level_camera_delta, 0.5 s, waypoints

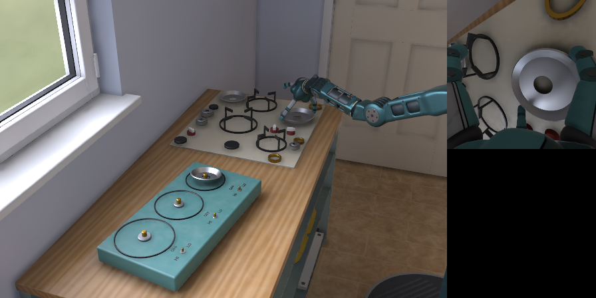R 289 948 2037, -23 83 51, 34 56 -76, 148, tips 0 -97 145, 79 45 148, -79 45 148. Base. Camera 1004, 0 49 87, 100 1 0

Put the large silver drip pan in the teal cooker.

R499406520500499500500t500499501i492496504m508496503 B500500500
